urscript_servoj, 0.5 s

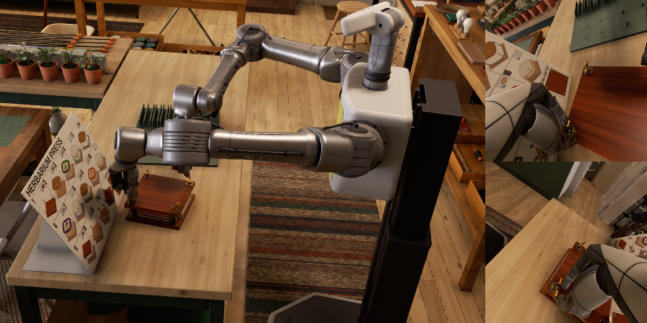R joints 82 42 -84 110 90 -56 -10, 565 -12 111, 2 -26 -97, -5 96 -26, 4, tips 16 36 134, 17 65 135, 7 47 75, -11 43 70. L joints 92 47 -108 94 88 -37 27, 698 133 84, -19 17 -97, -72 64 26, 4, tips 16 -36 134, 17 -66 135, 7 -47 80, -11 -43 72. Torso joints 727. Base. Camera 146 1366 1107, 15 -82 -55, -98 -21 6
servoj([1.4372, 0.7304, -1.4623, 1.9151, 1.5626, -0.9858, -0.1793]) # right
rq_move(246) # right
set_thumb([0.016, 0.036, 0.134]) # right
set_index([0.017, 0.065, 0.135]) # right
set_middle([0.007, 0.047, 0.075]) # right
set_ring([-0.011, 0.043, 0.070]) # right
servoj([1.6087, 0.8149, -1.8801, 1.6442, 1.5279, -0.6510, 0.4764]) # left
rq_move(244) # left
set_thumb([0.016, -0.036, 0.134]) # left
set_index([0.017, -0.066, 0.135]) # left
set_middle([0.007, -0.047, 0.080]) # left
set_ring([-0.011, -0.043, 0.072]) # left
set_torso([0.727])
set_base([0.000, 0.000, 0.0000])

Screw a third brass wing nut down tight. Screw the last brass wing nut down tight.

servoj([1.4483, 0.5812, -1.3687, 1.7041, 1.9030, -1.4054, -1.4653]) # right
set_thumb([0.016, 0.035, 0.134]) # right
set_middle([0.007, 0.047, 0.079]) # right
set_ring([-0.011, 0.043, 0.071]) # right
servoj([1.6083, 0.8163, -1.8810, 1.6472, 1.5248, -0.6495, 0.4791]) # left
rq_move(249) # left
set_index([0.018, -0.061, 0.134]) # left
set_ring([-0.011, -0.043, 0.071]) # left
set_torso([0.728])
set_base([0.000, 0.000, -0.0003])
